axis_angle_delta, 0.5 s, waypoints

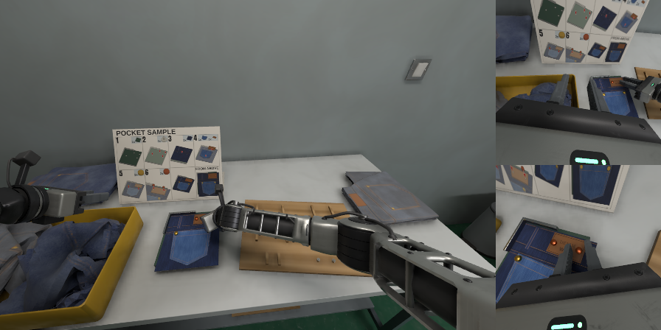R 590 33 834, 67 32 -67, 43 -90 0, 24. L 539 310 1026, 74 -27 -61, -34 -94 0, 36. Base. Camera 127 -16 1361, 81 -15 -57, -18 -98 0

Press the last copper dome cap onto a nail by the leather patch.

right position: -1.7 -0.8 4.5; rotation: -0.42 0.91 -0.02 7.5
left position: 0.0 0.0 0.0
base: 0.0 0.0 0.0
